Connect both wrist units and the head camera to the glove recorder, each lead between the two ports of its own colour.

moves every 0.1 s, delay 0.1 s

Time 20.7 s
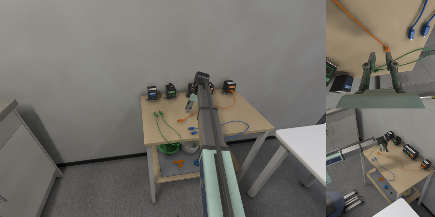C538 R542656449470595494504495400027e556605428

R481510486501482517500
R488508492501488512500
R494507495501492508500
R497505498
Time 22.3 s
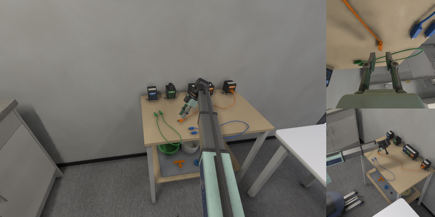C538 R534663444454586479525490404027e559615430

R499516499489502497500
R499515499493501498500
R500513500
R500510500
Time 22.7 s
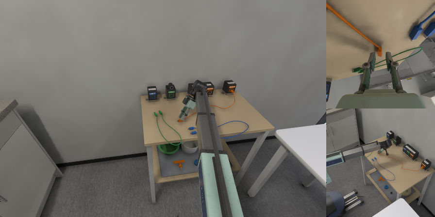C538 R534668443456585470522478405027e557620435

hold
hold
hold
R500500500500500500473
hold
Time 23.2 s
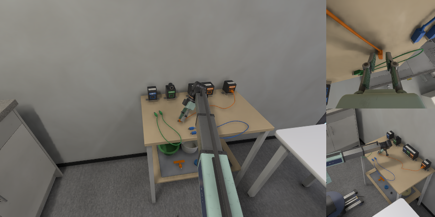C538 R534670443456585470522477405027e557623436

hold
hold
hold
hold
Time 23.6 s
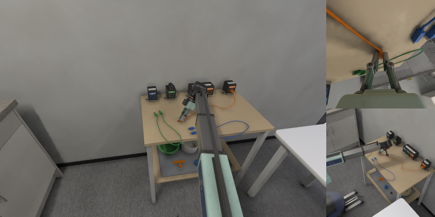C538 R534670443456585470522477405011e557623436

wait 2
R500495500
R501489501
R505480504500501500500
R510473508500502498500
R518470516499507492500
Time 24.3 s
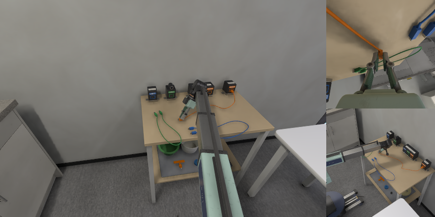C538 R535666444456585470522477405011e557620436

R525470521499512484500
R528476524499518477500
R529482524501522472500
R528488523503524470500
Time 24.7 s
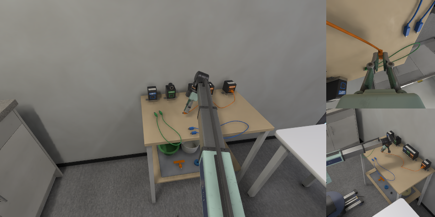C538 R543657451468591474504474403011e559609440

R527491523505524469500
R528494523507523469500
R528495524508523469500
R529496525511522469500
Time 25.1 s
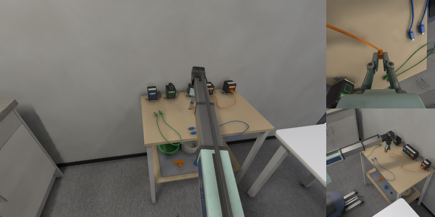C538 R552654458496599485470485406011e554602442

R529496526513521469500
R530497526515519469500
R530498526517518469500
R530500527519517470500
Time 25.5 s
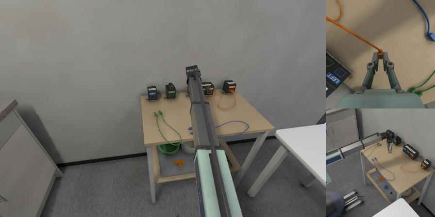C538 R562653467528596497447513416011e546601444

R531501528521515470500
R532502529523512471500
R531503530525509471500
R531503531527506472500
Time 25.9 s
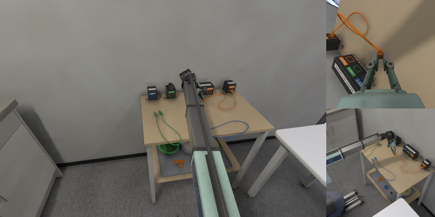C538 R572653476559580511444550433011e539609445

R532505532528503473500
R532507534529500474500
R532509535530496475500
R531511536530492477500
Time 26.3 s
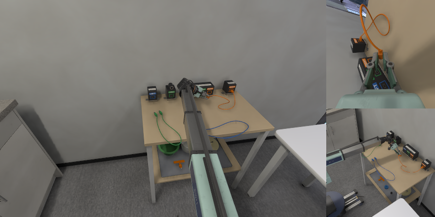C538 R582654487580552529462582457011e537623446

R530513537529488479500
R527516536526485482500
R522518534523484484500
R515519528518484488500
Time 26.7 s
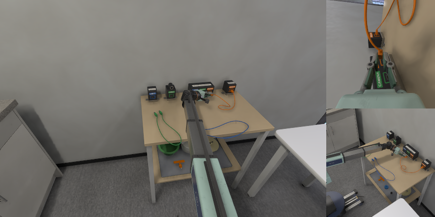C538 R592658500583520552487598484011e543642445

R510518522513486491500
R504515515508489494500
R502511510505492496500
hold
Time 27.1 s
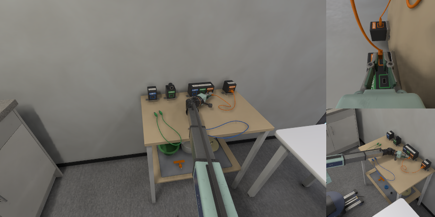C538 R595664507576502565499600498011e550657445

hold
hold
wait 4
R499501503
R498501506501501500500
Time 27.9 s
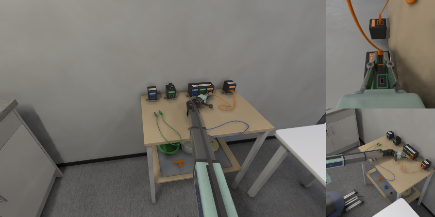C538 R595665508574501568500600499011e552660445

R498501509
R498501509
R499500509
R499500508
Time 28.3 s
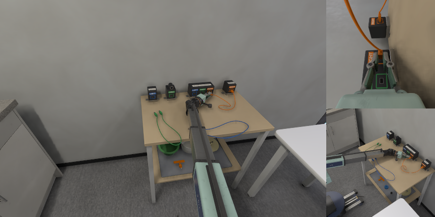C538 R594665510574500567500600500011e551661447

R499500509500499500500
R499500512
R499500514500498500500
R499500515
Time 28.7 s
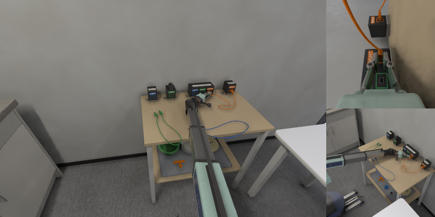C538 R594665512574500567500600500011e550661450

R500500512500498500500
R500500512
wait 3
R501500513500494499500
R501500514500492499500
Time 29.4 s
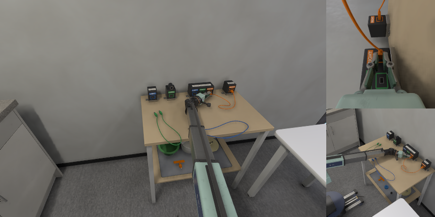C538 R593665513575500566499600500011e550661451

R500500515500496499500
R499500515500502500500
R499500515500501500500
R500500514500497499500
